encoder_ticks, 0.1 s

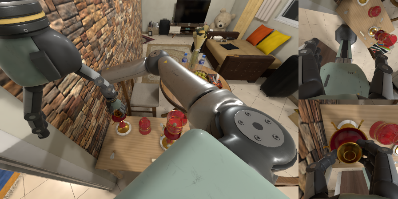R joints 89 21 -110 74 -71 3 -89, 600 -160 226, 0 -3 -100, -61 -79 2, 50, tips 0 -31 144, 23 27 146, 0 36 146, -23 27 146. L joints 153 10 -97 106 -73 60 -78, 335 -28 671, 0 0 -100, 0 -100 0, 126, tips 0 76 145, 23 -74 147, 0 -74 147, -23 -74 147. Torso joints 855. Base. Camera 116 -51 861, 52 -42 -74, -63 -78 0
3059,2290,793,2887,1239,2086,1034,50,0,-31,144,23,27,146,0,36,146,-23,27,146,3785,2164,944,3255,1217,2733,1155,126,0,76,145,23,-74,147,0,-74,147,-23,-74,147,855,0,0,2048

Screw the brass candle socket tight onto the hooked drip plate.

3029,2297,842,2873,1212,2054,1273,35,0,0,133,23,12,142,0,8,140,-23,12,142,3785,2164,943,3253,1216,2733,1153,126,0,76,145,23,-74,147,0,-74,147,-23,-74,147,855,0,0,2048
